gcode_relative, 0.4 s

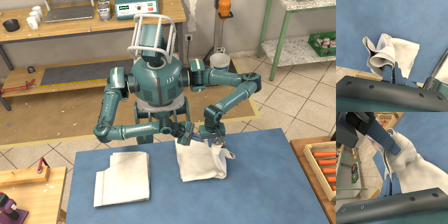R 397 181 186, 2 81 -58, 80 -37 -48, 3. L 454 216 215, 0 2 -100, 1 -100 -2, 4. Base. Camera 1260 2 1289, -70 2 -72, 9 99 -6

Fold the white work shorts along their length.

T1 G91 G1 X-9.0 Y-1.2 Z7.3 A-3.1 B3.6 C-10.3 S0.0
T2 G91 G1 X-0.2 Y-5.1 Z-1.6 A2.6 B0.1 C0.0 S0.0
